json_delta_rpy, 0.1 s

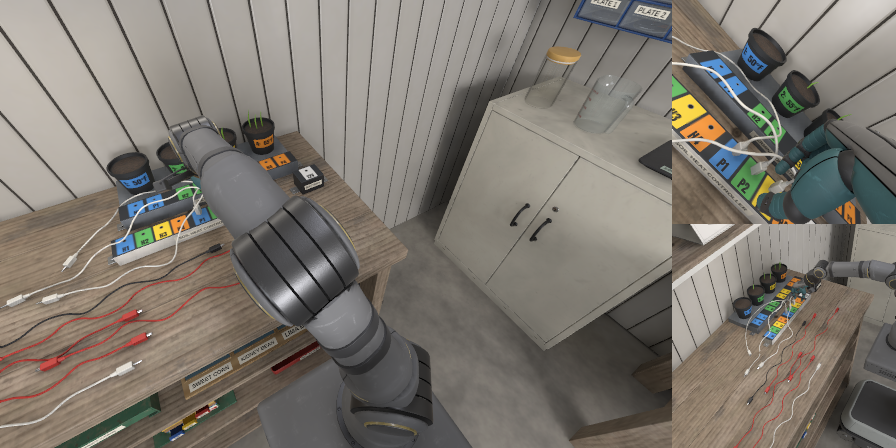R 565 115 123, 0 0 -100, 100 2 0, 13, tips 13 21 105, 13 58 105, 6 36 61. Base. Head -30 49. Camera 7 119 571, 57 -34 -75, -51 -86 0

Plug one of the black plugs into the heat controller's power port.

{"arm": {"position": {"x": -8.8, "y": 9.5, "z": -10.5}, "rotation": {"roll": -4.2, "pitch": 0.1, "yaw": 0.1}}}
